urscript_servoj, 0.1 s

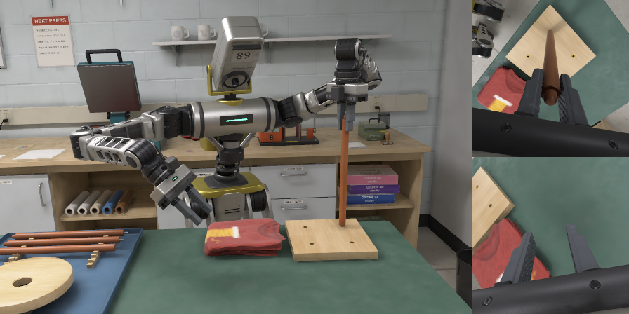R joints 81 64 -79 96 -70 53 -12, 531 -219 164, 37 61 -70, 65 -71 -28, 38. L joints 126 43 -98 89 116 -106 -28, 437 222 328, 0 0 -100, 97 25 0, 19. Torso joints 381. Base. Camera 1479 -404 553, -93 27 -25, 29 96 -3
servoj([1.4194, 1.1101, -1.3874, 1.6724, -1.2151, 0.9294, -0.2056]) # right
rq_move(167) # right
servoj([2.1945, 0.7561, -1.7190, 1.5501, 2.0240, -1.8576, -0.4897]) # left
rq_move(211) # left
set_torso([0.381])
set_base([0.000, 0.000, 0.0000])

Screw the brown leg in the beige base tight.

servoj([1.4681, 1.1948, -1.4244, 1.7143, -1.3152, 0.9810, 0.0298]) # right
servoj([2.1642, 0.7602, -1.6827, 1.5543, 2.0053, -1.8708, -1.0119]) # left
rq_move(254) # left
